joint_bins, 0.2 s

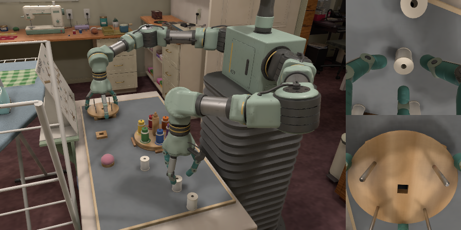R joints 92 33 -105 63 -110 92 29, 621 -283 38, 0 0 -100, -89 45 0, 137, tips 0 -78 147, 66 38 147, -66 38 147. L joints 100 53 -108 108 -116 95 73, 472 293 77, 0 0 -100, 67 74 0, 51, tips 0 34 147, 29 -17 146, -29 -17 146. Torso joints 367. Base. Camera 723 910 638, -31 -82 -48, -94 34 2

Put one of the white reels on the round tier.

135 130 127 135 128 133 130 220 128 128 128 128 128 128 128 128 128 128 128 128 128 128 128 128 92 128 128 128 128 128 128 128 128 128 128 128 128 128
